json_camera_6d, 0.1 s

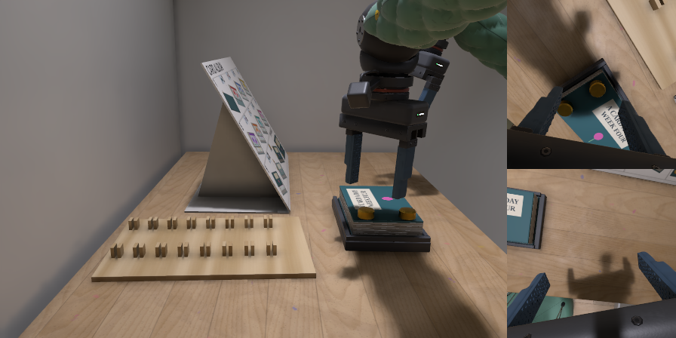R 286 -115 901, -33 90 30, -28 -39 88, 110. L 175 18 651, -3 96 29, -64 -24 73, 70. Base. Camera 1092, -1 -96 -26
{"right": {"position": [0.286, -0.115, 0.901], "rotation": [-0.901, -0.202, -0.383, -0.284, -0.392, 0.875], "gripper": 0.110}, "left": {"position": [0.175, 0.018, 0.651], "rotation": [-0.765, 0.166, -0.622, -0.643, -0.237, 0.728], "gripper": 0.070}, "base": [0.000, 0.000, 0.000]}

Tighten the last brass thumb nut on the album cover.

{"right": {"position": [0.286, -0.115, 0.900], "rotation": [-0.901, -0.202, -0.383, -0.284, -0.393, 0.875], "gripper": 0.110}, "left": {"position": [0.194, -0.013, 0.621], "rotation": [-0.757, 0.118, -0.643, -0.641, -0.328, 0.694], "gripper": 0.070}, "base": [0.000, 0.000, 0.000]}
